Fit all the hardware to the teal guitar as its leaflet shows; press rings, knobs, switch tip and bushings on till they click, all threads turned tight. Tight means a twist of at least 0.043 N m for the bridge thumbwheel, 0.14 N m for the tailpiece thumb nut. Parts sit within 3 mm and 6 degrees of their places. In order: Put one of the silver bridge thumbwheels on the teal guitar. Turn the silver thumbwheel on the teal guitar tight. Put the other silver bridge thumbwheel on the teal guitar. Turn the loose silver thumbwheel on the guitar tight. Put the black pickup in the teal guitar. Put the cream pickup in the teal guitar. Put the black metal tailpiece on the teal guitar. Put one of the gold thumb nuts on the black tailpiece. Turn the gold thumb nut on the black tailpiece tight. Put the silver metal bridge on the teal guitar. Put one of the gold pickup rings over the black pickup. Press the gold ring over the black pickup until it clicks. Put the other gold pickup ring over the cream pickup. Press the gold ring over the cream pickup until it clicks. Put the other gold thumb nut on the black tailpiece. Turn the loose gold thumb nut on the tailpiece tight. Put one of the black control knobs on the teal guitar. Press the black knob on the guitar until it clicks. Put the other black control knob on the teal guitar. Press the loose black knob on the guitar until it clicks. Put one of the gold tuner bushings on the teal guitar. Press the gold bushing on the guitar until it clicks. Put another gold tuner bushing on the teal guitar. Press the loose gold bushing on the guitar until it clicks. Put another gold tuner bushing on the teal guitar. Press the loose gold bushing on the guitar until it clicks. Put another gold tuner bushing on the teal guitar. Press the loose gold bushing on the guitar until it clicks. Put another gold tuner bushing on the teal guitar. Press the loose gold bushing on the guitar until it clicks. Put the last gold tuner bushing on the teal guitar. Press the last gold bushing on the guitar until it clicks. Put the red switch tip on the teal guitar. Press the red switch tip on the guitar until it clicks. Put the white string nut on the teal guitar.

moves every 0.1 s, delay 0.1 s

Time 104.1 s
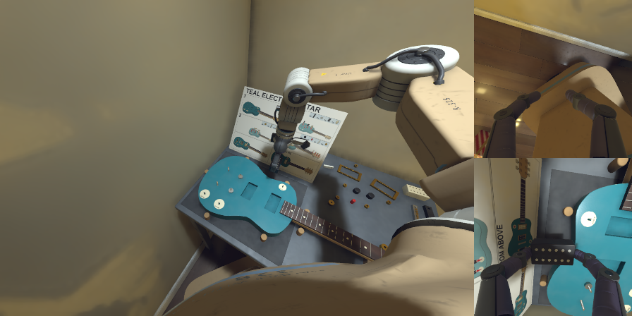C548 R539621352500600500458500409064t500459646i500540646e580530327 L420727208500600500521500598040t500528646i500472647e402603210 E480549

R476497477500502500500e484495502
R470495471500503500500
R465492467500503500500e473494502
R462491465500503500500e469491502
R465496466500503500500e468495501
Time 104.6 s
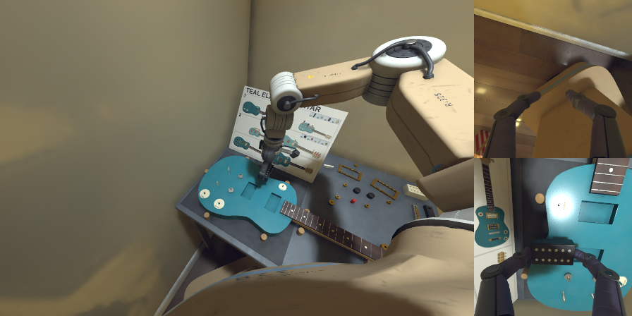C548 R523619338500600500454500411064t500459646i500540646e568526328 L420727208500600500521500598040t500528646i500472647e402602210 E480549

R470503471500503501500e471501500
R480512480e478509500
R490516489500501500500
R497510495
R500503498
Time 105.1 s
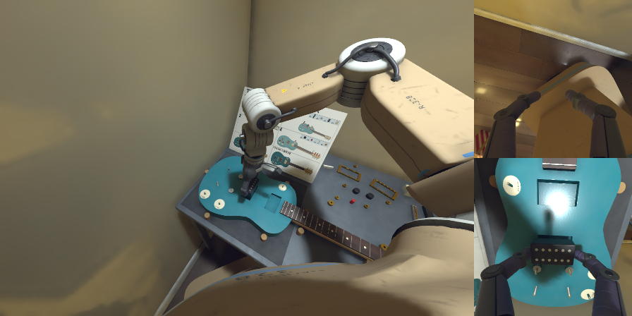C548 R512625327501600501451501413064t500459646i500540646e558530328 L420728208500600500521500598040t500528646i500472647e403603210 E480549

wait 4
R501499500
hold
hold
R501498500
hold
hold
R501500499500501502500
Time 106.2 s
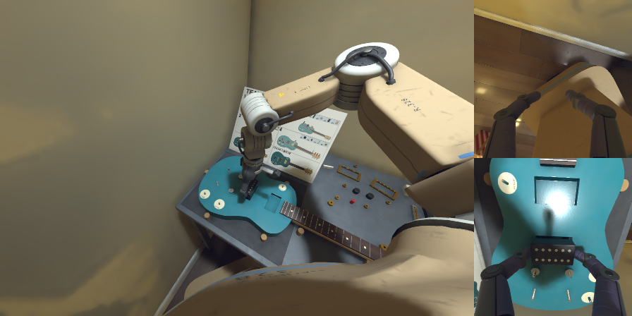C548 R512625327500600501451501413064t500459646i500540646e558530328 L420728208500600500521500598040t500528646i500472647e403603210 E480549

R501502498501501503500
R501503498
R501502499
R501502499
R501503499
